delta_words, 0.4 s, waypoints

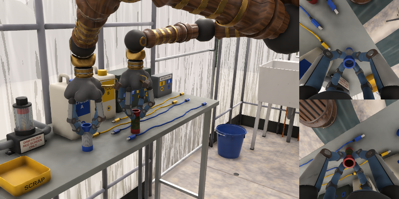R -49 380 1072, 0 100 0, -93 0 37, 32, tips 0 -26 178, 26 0 178, 0 26 178, -26 0 178. L -208 379 912, 0 100 0, 85 0 -53, 33, tips 0 26 178, 26 0 178, 0 -26 178, -26 0 178. Base. Camera 462, 1 29 96, 100 -2 0

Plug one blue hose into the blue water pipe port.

R up 12 close 15t500506497i490500495m500490495r509500495 L up 10 close 15t500495498i492499497m500507497r508500497 B500500500
